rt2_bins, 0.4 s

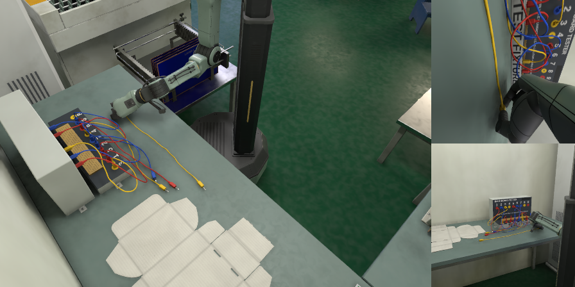R 487 262 767, 56 -55 -62, 70 71 0, 0, tips 22 43 128, 25 69 131, 8 52 78, -13 49 70. Base. Camera 28 1259 1761, 1 -63 -78, -100 -2 0

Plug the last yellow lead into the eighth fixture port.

0 133 129 140 131 133 128 255 128 128 128 128 128 128 128 129 126 128 129 126 128 128 128
